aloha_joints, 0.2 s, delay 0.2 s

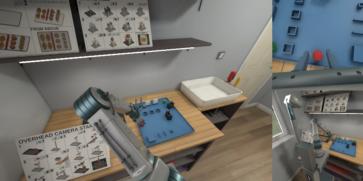R joints -42 51 -49 120 21 18 64, 516 -86 69, 12 -48 -87, -97 -23 0, 45. Torso joints 608. Base. Camera 7 124 775, 77 -24 -59, -30 -96 0
[-0.729, 0.895, -0.851, 2.090, 0.361, 0.320, 1.122, 0.41, 0.608, 0.000, 0.000, 0.000]

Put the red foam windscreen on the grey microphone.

[-0.693, 0.958, -0.790, 2.070, 0.392, 0.271, 1.133, 0.41, 0.608, 0.000, 0.000, 0.000]
